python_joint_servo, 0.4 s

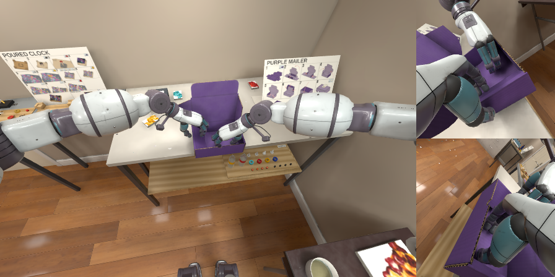R joints 85 54 -100 107 96 -35 -55, 586 -126 874, 20 3 -98, -6 100 2, 45, tips 19 26 153, 28 91 154, 6 91 155. L joints 81 43 -89 100 92 -43 -38, 628 25 908, 8 -6 -99, -7 99 -7, 39, tips 22 -30 153, 29 -89 154, 6 -90 154. Torso joints 542. Base. Head -4 53. Camera 135 -4 1512, 60 -4 -80, -7 -100 0
right.servo_j([1.485, 0.939, -1.749, 1.870, 1.668, -0.603, -0.960])
right.gripper.move(0.045)
right.move_thumb(0.019, 0.026, 0.153)
right.move_index(0.028, 0.091, 0.154)
right.move_middle(0.006, 0.091, 0.155)
left.servo_j([1.408, 0.745, -1.545, 1.754, 1.605, -0.742, -0.670])
left.gripper.move(0.039)
left.move_thumb(0.022, -0.030, 0.153)
left.move_index(0.029, -0.089, 0.154)
left.move_middle(0.006, -0.090, 0.154)
torso.move(0.542)
base.move(0.000, 0.000, 0.000)
head.move(-0.071, 0.921)

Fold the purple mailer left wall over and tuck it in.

right.servo_j([1.481, 0.934, -1.757, 1.862, 1.663, -0.609, -0.967])
right.gripper.move(0.046)
right.move_thumb(0.022, 0.026, 0.153)
right.move_index(0.030, 0.091, 0.154)
left.servo_j([1.442, 0.716, -1.574, 1.748, 1.543, -0.795, -0.597])
left.gripper.move(0.032)
left.move_thumb(0.022, -0.034, 0.153)
left.move_index(0.029, -0.086, 0.154)
left.move_middle(0.006, -0.086, 0.154)
torso.move(0.540)
